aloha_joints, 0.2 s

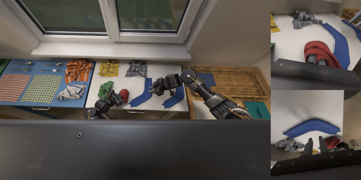R joints 25 27 -42 93 -65 -32 38, 456 -110 890, 15 51 -85, -96 29 0, 21. L joints -7 -8 14 80 -48 -22 159, 456 85 828, 64 -60 -47, -69 -72 -1, 4. Torso joints 930. Base. Head 0 64. Camera 112 0 1604, 44 0 -90, 0 -100 0
[-0.122, -0.142, 0.239, 1.404, -0.843, -0.384, 2.779, 0.04, 0.432, 0.470, -0.726, 1.628, -1.128, -0.560, 0.668, 0.20, 0.930, 0.000, 0.000, 0.000, 0.001, 1.121]

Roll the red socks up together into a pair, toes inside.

[-0.124, -0.144, 0.238, 1.395, -0.837, -0.379, 2.771, 0.05, 0.432, 0.470, -0.727, 1.628, -1.128, -0.560, 0.668, 0.20, 0.930, 0.000, 0.000, 0.000, 0.001, 1.121]
